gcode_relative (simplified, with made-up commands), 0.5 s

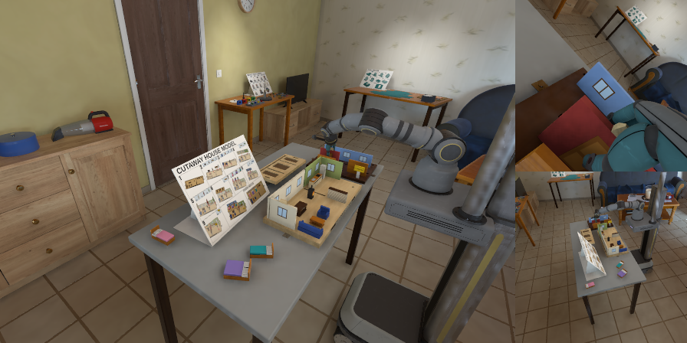R 544 -216 59, 0 0 -100, -1 -100 0, 9, tips 13 29 105, 20 51 105, 5 51 105. Base. Camera 112 1105 637, 51 -73 -46, -81 -58 2

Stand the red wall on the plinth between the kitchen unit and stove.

G91 G1 X0.0 Y0.0 Z0.0 A0.0 B0.0 C0.0 S0.0
M100 (thumb) 1.0 8.3 -3.2
M100 (index) -0.7 -3.2 -1.0
M100 (middle) 0.2 -4.2 -1.6
